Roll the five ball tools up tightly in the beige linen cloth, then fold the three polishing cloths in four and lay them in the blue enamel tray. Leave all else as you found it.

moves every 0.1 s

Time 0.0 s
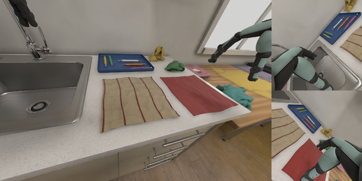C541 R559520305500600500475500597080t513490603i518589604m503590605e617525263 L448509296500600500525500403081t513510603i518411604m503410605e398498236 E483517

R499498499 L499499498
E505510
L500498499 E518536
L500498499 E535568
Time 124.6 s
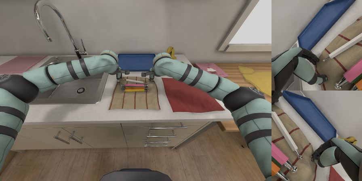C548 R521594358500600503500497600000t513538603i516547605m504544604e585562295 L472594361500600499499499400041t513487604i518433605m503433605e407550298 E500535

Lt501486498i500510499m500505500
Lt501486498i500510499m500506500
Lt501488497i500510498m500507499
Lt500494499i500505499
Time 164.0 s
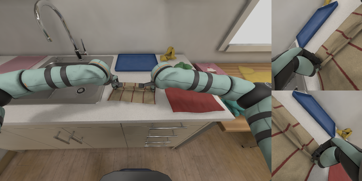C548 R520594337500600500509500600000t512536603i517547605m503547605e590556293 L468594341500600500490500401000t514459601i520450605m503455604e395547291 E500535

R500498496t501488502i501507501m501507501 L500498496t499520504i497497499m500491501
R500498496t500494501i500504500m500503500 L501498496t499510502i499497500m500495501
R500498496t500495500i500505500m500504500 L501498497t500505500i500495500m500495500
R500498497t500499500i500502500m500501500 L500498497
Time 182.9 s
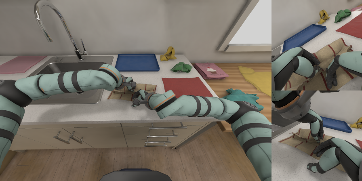C548 R494593317443582507511500599030t513518605i518561606m503561605e589575289 L493591333534594496488500401000t509459600i516455604m504453604e402553296 E500535

Rm499501502 Lt506481490
Lm500509495
Lt507480489i500517492
Lm501510495
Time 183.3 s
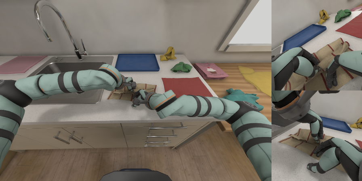C548 R494593317443582507511499599030t513518605i518561606m503561605e589575289 L493591334534594496488500401000t509459601i517455604m503454604e402553296 E500535

Lt507479488
hold
Lm500510495
hold
Li498516492
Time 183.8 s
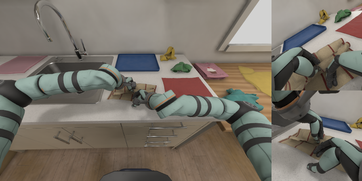C548 R494593317443582507511499599030t513518605i518561606m503560606e589575289 L493591334534594496488500401000t509459601i518457604m503453605e402553296 E500535

hold
Lt507478488
Li498517491
Lm502511494
Rm500502500 Lt507478487
hold
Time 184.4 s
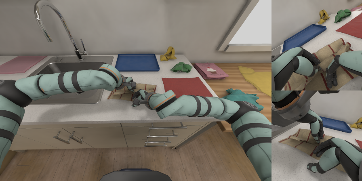C548 R494593317443582507511499599030t513518605i518561606m504561605e589575289 L493591334534594496488500401000t510459601i519457604m504453606e402553296 E500535

hold
hold
Rm499502501
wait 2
L499499498
L499499497
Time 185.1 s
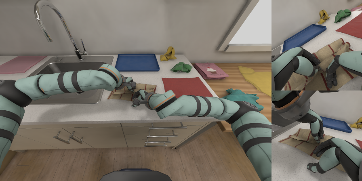C548 R494593317443582507511500599030t513518605i518561606m503561605e589575289 L493591333534594496488500401000t510459601i519457604m504453606e402553296 E500535

L499499495
Rm499501502 L498499494
L498499494
L498500495
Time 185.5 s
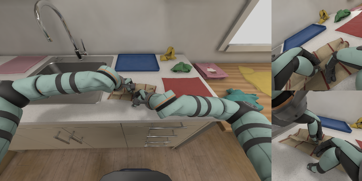C548 R494593317443582507511499599030t513518605i518561606m503561605e589575289 L492591331534594496488500401000t510459601i519457604m504453606e401553295 E500535

L499501496
L499502497
L500503498
L500502499
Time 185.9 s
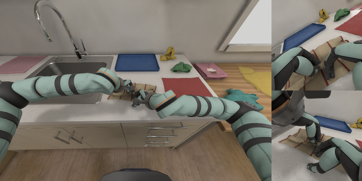C548 R494593318443582507511499599030t513518605i518561606m503560606e589575289 L492592330534594496488500401000t510459601i519457604m504453606e400554295 E500535

L500500500
L500499501501500500500
L501499503502499500500
Rm500502500 L501499504503499500500
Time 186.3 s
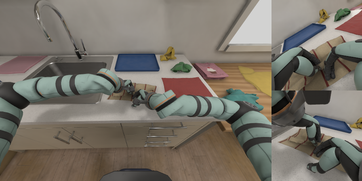C548 R494593318443582507511499599030t513518605i518561606m503560606e589575289 L492593331534594498489501401000t510459601i519457604m504453606e401555295 E500535

L501499505504499500500
L501499506505499499500
Rm499502501 L501499506504498499500
L501499505504498500500
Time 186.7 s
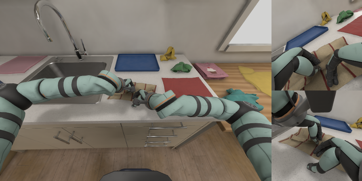C548 R494593317443582507511500599030t513518605i518561606m504561605e589575289 L493593334535593504491508401000t510459601i519457604m504453606e401556295 E500535

L501499505504499500500
L501499505503499500500
L501499505503499499500
L501500505503499499500
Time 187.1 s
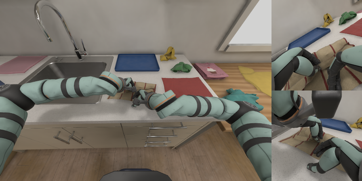C548 R494593317443582507511500599030t513518605i518561606m503561605e589575289 L493593337536593509493513401000t510459601i519457604m504453606e402558295 E500535

L501500504503499500500
L500499504504499500500t506481489i498515492m500510494
L500499504503499500500t506480488i498516491m500511494
L501499503502499500500t505486493i498512494m499509495
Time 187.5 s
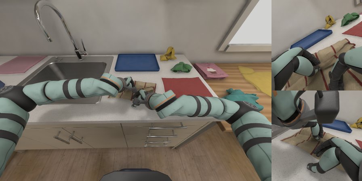C548 R494593317443582507511500599030t513518605i518561606m503561605e589575289 L493593339536592514494518402000t509458601i518457604m504453606e403559295 E500535

L501499502502499499500t505493497i499508497m499506497
L500500502t506492497m500507497
Lt506493498i502507497m501506497
Rm499501501
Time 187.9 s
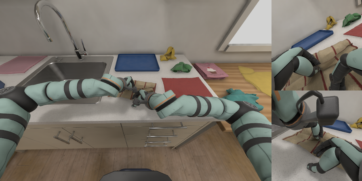C548 R494593318443582507511499599030t513518605i518561606m503561605e589575289 L493593340536592516495519402000t508459601i517457604m503453606e403560295 E500535

Lt506491497i500508497m500507497
Lt506491496
Lt506489495i498509496m501508496
Lt506485493i498511494m501509495
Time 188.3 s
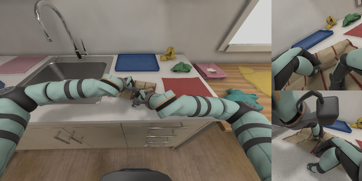C548 R494593318443582507511499599030t513518605i518561606m503561605e589575289 L493593340536592516495519402000t508459602i518458604m503453606e403560295 E500535

Lt507484492i498512494m501510495
hold
hold
Li496506497
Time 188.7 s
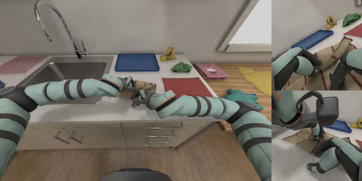C548 R494593318443582507511499599030t513518605i518561606m503561605e589575289 L493593340536592516495519402000t509459602i520463602m504453606e403560295 E500535

Lt505492497i497499500m500507497
Lt505493497
Li499502499
Rm500501502
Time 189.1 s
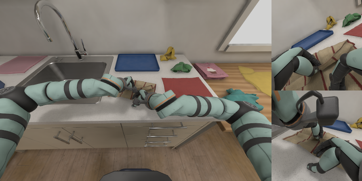C548 R494593318443582507511499599030t513518605i518561606m503561605e589575289 L493593340536592516495519402000t507458601i517461603m504452606e403560295 E500535

hold
Rm500501501
hold
hold
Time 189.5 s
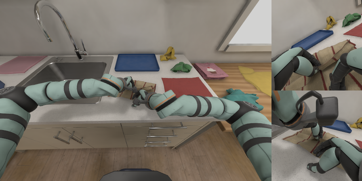C548 R494593318443582507511499599030t513518605i518561606m504560606e589575289 L493593340536592516495519402000t507459601i517461603m504452606e403560295 E500535

hold
hold
R499499499m499502501 L500498499
R499497499 L500498499499501498500
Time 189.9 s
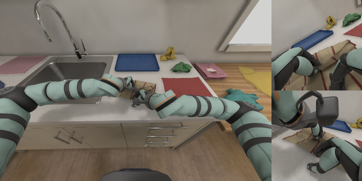C548 R494593317443582507511500599030t513518605i518561606m504561606e589575289 L493593340536592516495519402000t507458601i517461603m504452606e403560295 E500535

R499496500 L500497500498502497500
R499495501m500501500 L499497500498503496500
R498496502m500499499 L499497499498503497500
R498497504 L500498499498502498500
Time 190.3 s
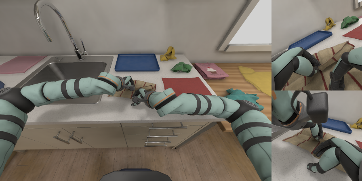C548 R494592318443582506511500599030t513518605i518561606m503562606e589574290 L493592340541590512492516402000t506459601i517461603m504452607e401560294 E500535

R498498504 L500498499
R498500504
R499501502
R500501499
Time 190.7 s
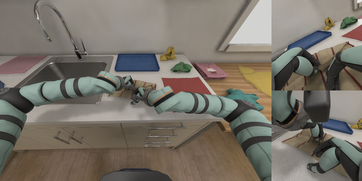C548 R493592320443582506511500599030t513518605i518561606m503561605e588574290 L493592340542590511492515402000t506459601i517461603m504452607e400560294 E500535

R500502499
R500502499
R500502499
R500502499
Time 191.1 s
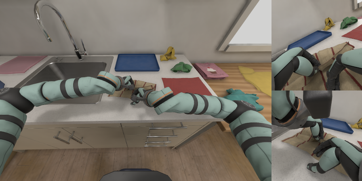C548 R493593320443582507511500599030t513518605i518561606m503561605e588575290 L493592340542590511492516402000t506459601i517461603m504452607e400560294 E500535

hold
Rm500500501
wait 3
L500499500
Rm499501501 L500499502
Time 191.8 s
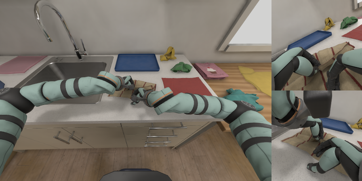C548 R493593321443582507511499599030t513518605i518561606m504560605e588575290 L493592341542590511492516402000t506459601i517461603m504452607e400560294 E500535

L501498503
L501498503
L501499503
Rm499501501 L501499503
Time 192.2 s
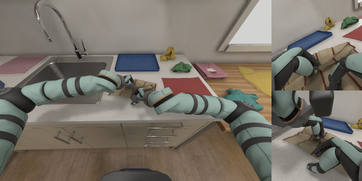C548 R493593321443582507511499599030t513518605i518561606m504560605e588575290 L494592343542590511492516402000t506459601i517461603m504452607e401560294 E500535

L501499504
L501499503
L501499503
hold
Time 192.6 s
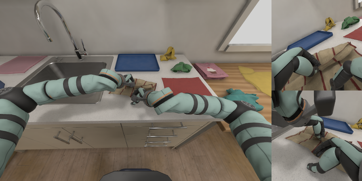C548 R493593321443582507511499599030t513518605i518561606m504560605e588575290 L494592344542590511492516402000t506459601i517461603m504452607e402560295 E500535

Rm499501501 L500499501
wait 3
Rm498502502
hold
R500500498 L500497499
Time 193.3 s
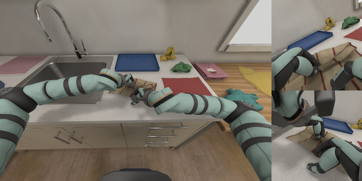C548 R493593321443582507511499599030t513518605i518561606m503560605e588575290 L494592344542590511492516402000t506458601i517461603m504452607e402560295 E500535

R500498498t500499500i500501500m499503501 L500494500499501499500
R500495498 L500491500498502499500
R500492498 L500488500498502499500
R500490498m501500499 L500486500497503499500
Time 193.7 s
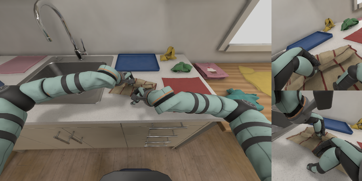C549 R493591320443582507511500599032t513517605i518561606m502563606e588573290 L494589344543590508490513401000t506458601i517461603m504452607e401558294 E500535

R500491498t500499500i500501500 L500486500497503499500
R500493498500500499500 L500486500497503499500
R500495499t500499500 L500487500496503499500
R499495500500501498500 L500487502496503500500
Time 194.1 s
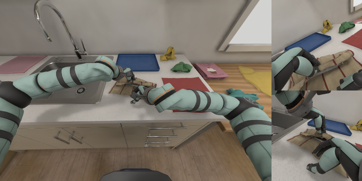C548 R493589320444582506511500599033t512517605i518562606m503562605e587571291 L494584345545590501486509401000t506458601i517461603m504452607e401554295 E500535

R499495500500501496500t500499500i500501500m500501500 L501486504497503500500
R499496500500501495500 L501486506496503499500
R499497501499501495500t500499500 L502486507496503499500
R498497502499502495500 L502488509496503500500
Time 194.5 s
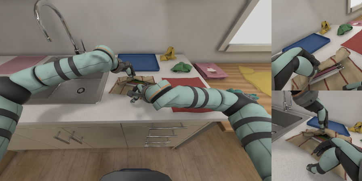C548 R493588320449586507513500599034t512516605i518563606m503563605e584567293 L494579347545589494481503402000t506458601i517461603m504452607e403550296 E500535

R498497502499502495500t500499500i500501500m500501500 L502489510496503500500
R499497503499501493500 L502491510496503499500
R498498504499501492500t500499500 L502493510496503499500e510496504
R497498507499502491500 L501495510496503500500
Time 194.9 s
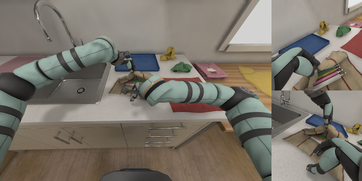C548 R492588322459591506516500599036t512515605i518564606m503564605e580563296 L495575352545588484476495403000t506458601i517461603m504452607e407548298 E500535

R497498509498502489500t500499500i500501500m500501500 L501496511496503500500
R497499511498502488500 L502497512496503499500
R497498512498502488500t501499500 L502498512496503499500
R497498512498502488500 L501498511497503500500
